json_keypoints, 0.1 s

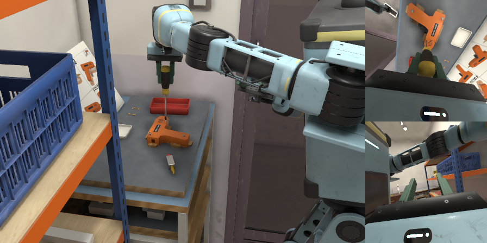R 259 10 1135, 6 87 48, 100 -9 3, 52. L 559 -42 1075, 1 2 -100, 95 32 1, 29. Base. Camera 16 989 1571, 37 -79 -49, -91 -42 0
{"right": {"points": [251.3, -95.1, 1076.5, 223.1, 12.9, 1133.5, 294.7, 6.5, 1135.7]}, "left": {"points": [558.3, -43.9, 1195.3, 582.5, -33.8, 1075.7, 535.8, -49.4, 1075.1]}, "base": [0.0, 0.0, 0.000]}

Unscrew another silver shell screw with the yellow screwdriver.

{"right": {"points": [251.7, -95.1, 1076.2, 223.5, 12.9, 1133.2, 295.0, 6.5, 1135.4]}, "left": {"points": [558.5, -43.7, 1193.3, 568.4, -38.6, 1073.4, 549.3, -44.9, 1073.3]}, "base": [0.0, 0.1, 0.000]}
